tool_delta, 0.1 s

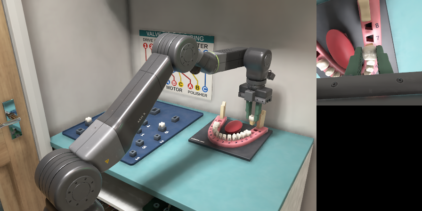R 341 494 1007, 0 100 -1, 66 0 -75, 24. Base. Camera 595, -1 40 92, 100 4 0

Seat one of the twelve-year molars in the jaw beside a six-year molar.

R502502503500500499477 B500500500
